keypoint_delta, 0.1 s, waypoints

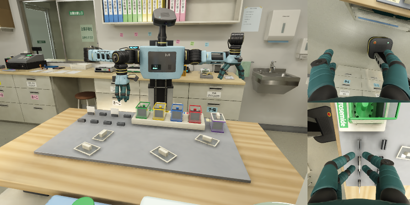R -166 308 924, 1 100 -2, -18 -2 -98, 15, tips 18 -16 131, 19 16 132, -19 16 131, -19 -16 131. L 477 217 1077, 0 100 0, -100 0 1, 112, tips 19 66 131, 19 -66 131, -19 -66 131, -19 66 131. Base. Camera 1281, 0 34 94, 100 0 0

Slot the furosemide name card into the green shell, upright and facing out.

R446537504496500500498501509t500501500i500499500r500500500 L499500500501500499501499500 B500500500
